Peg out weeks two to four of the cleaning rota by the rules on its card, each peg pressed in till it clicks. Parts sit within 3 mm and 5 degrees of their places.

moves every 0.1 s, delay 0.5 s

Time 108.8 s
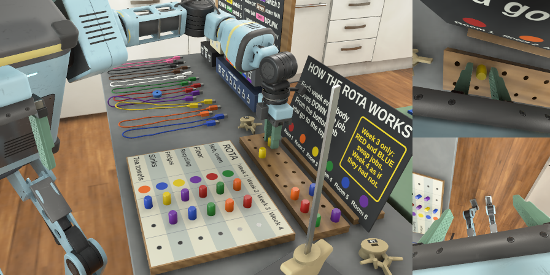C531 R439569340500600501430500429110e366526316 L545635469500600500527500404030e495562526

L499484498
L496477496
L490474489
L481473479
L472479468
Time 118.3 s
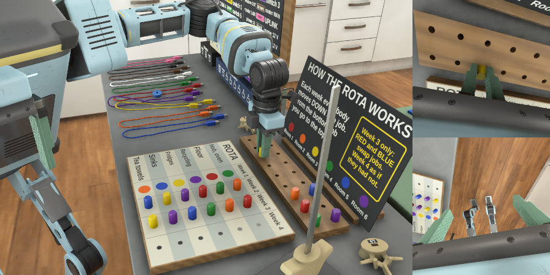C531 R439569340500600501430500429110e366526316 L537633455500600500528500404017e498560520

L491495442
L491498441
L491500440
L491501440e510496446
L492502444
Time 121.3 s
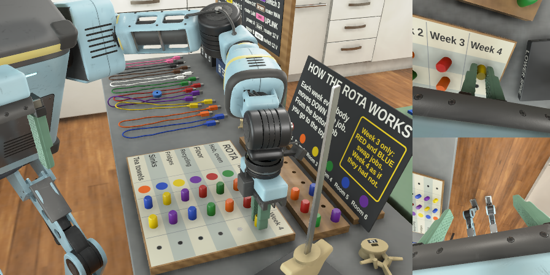C531 R438569340500600501430500429110e366526316 L525634391500600499528499404017e510556464

hold
hold
hold
L500497500
L500491500
L502485502
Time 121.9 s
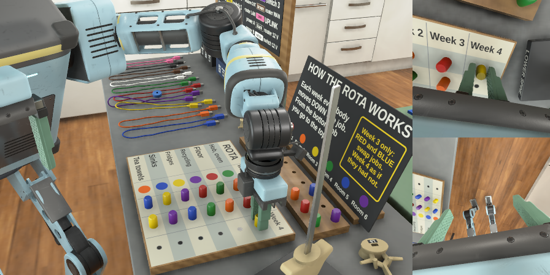C531 R439569340500600501430500429110e366526316 L525634391500600499527499404029e510556464

L507480506
L517479513
L528483522
L538490529
L545497534
Re501500500 L545501534e501509512
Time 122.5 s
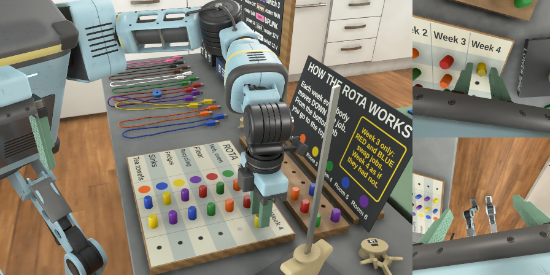C531 R439569340500600501430500429110e366526316 L526631392500600499527499404031e510554465

L540503531501500500500e501511508
L532505525e501507502
L524506518e501506499
L516505512
L509505507
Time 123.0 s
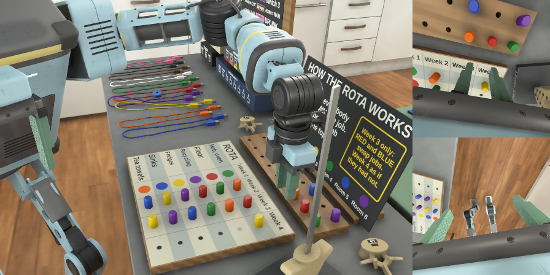C531 R439569340500600501430500429110e366526316 L542623404500600499527499404031e510552473

L503503502500500500500
hold
L500500500
hold
hold
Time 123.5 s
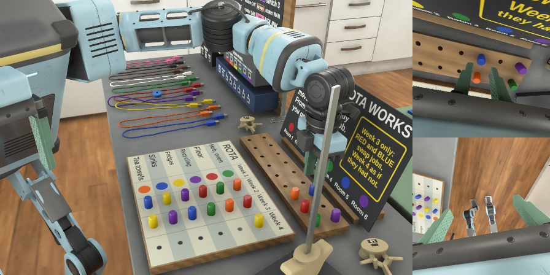C531 R439569340500600501430500429110e366526316 L558626416500600500527500404031e511556475

L500505499
L501511499
L501517500
L500518500
L499514500
L500508500
L500504500
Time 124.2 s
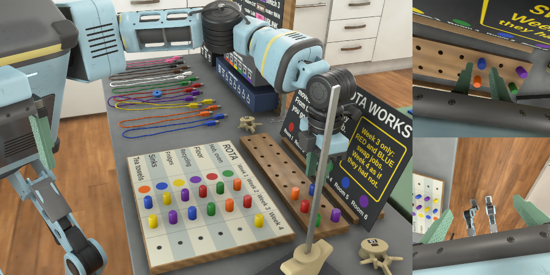C531 R439569340500600501430500429110e366526316 L559627416500600500527500404031e511557474

L500502500
hold
hold
L500500500500500500470
hold
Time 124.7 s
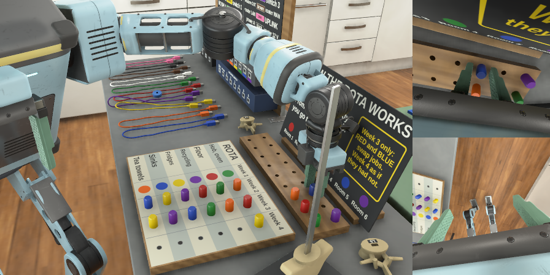C531 R439569340500600501430500429110e366526316 L560635416500600500527500404031e511560473

hold
hold
L500499500
L500494500
L500488500
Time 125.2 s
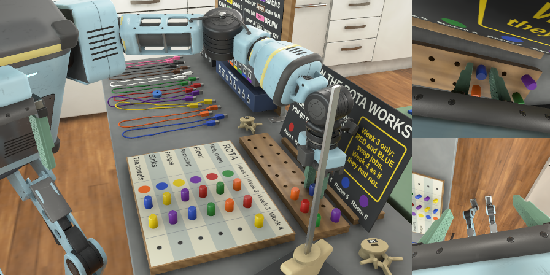C531 R439569340500600501430500429110e366526316 L560635416500600500527500404029e511561473

L497480498
L492474495
L482472488
L471475481
L461483474
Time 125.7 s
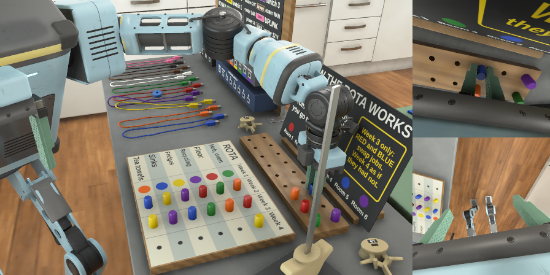C531 R439569340500600501430500429110e366526316 L560634416500600500527500404017e511560473

L453491469e499492495
L449497466e499495490
L450500467e499497487
L456503471e499497483
L462505475
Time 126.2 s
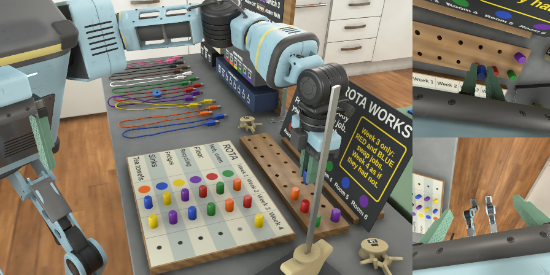C531 R439569340500600501430500429110e366526316 L552621411500600500527500404017e510553475

L471507481
L479508487
L488506492
L495505496
L498503499
